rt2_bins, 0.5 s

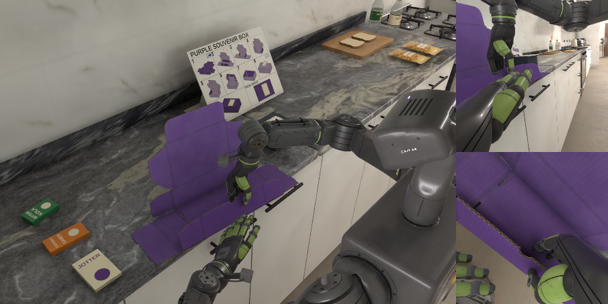R 463 -27 957, -47 2 -88, 88 -4 -47, 41, tips 16 53 115, 21 106 124, 5 112 124, -12 107 121, -28 103 103. L 346 69 908, -16 -70 -70, -64 61 -46, 30, tips 55 -104 74, 27 -143 97, 4 -154 101, -17 -145 97, -39 -123 85. Base. Camera -127 659 1759, 57 -59 -57, -72 -70 0

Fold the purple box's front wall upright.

0 128 128 132 128 128 128 131 125 104 139 128 115 129 129 111 129 128 119 128 129 119 133 122 145 134 132 126 127 176 128 128 128 128 128 128 128 129 129 128 128 128 128 128 128 128 128 128
